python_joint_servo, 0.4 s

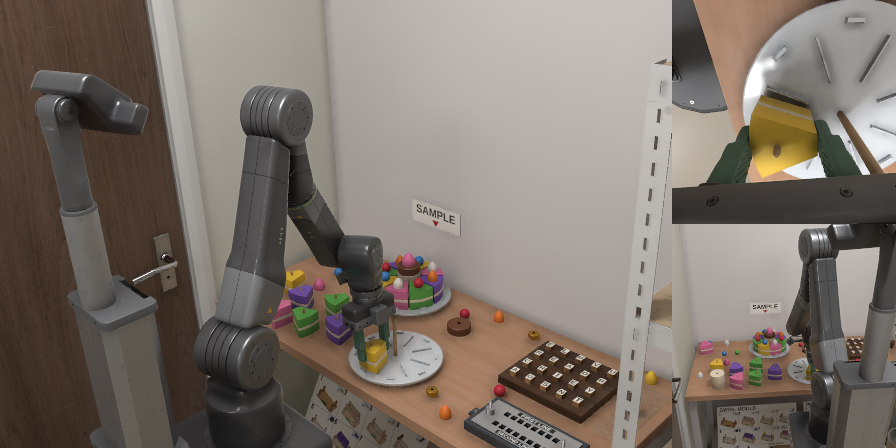R joints -14 31 118 -9 33 -65, 392 -2 56, -1 -9 -100, 100 -4 0, 54. Torso joints 493. Base. Camera -555 -1050 999, 58 70 -41, 75 -66 -7
arm.servo_j([-0.248, 0.538, 2.068, -0.163, 0.573, -1.140])
arm.gripper.move(0.054)
torso.move(0.493)
base.move(0.000, 0.000, 0.000)

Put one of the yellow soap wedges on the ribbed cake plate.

arm.servo_j([-0.206, 0.514, 2.040, -0.025, 0.593, -1.230])
arm.gripper.move(0.044)
